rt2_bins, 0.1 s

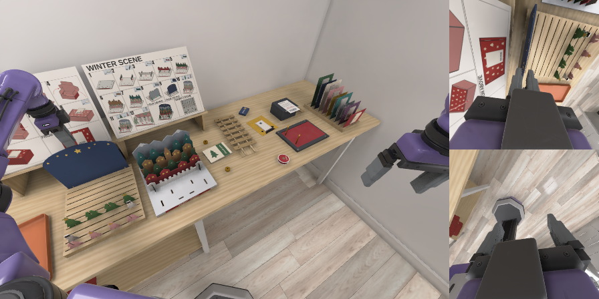R 400 -320 360, 0 0 -100, 0 -100 0, 94. L 494 640 241, -3 -2 -100, -78 -62 4, 13. Base. Camera 128 13 702, 67 11 -74, 16 -99 0

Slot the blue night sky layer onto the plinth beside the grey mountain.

0 128 128 128 128 128 128 0 128 128 120 128 128 128 221 128 128 128
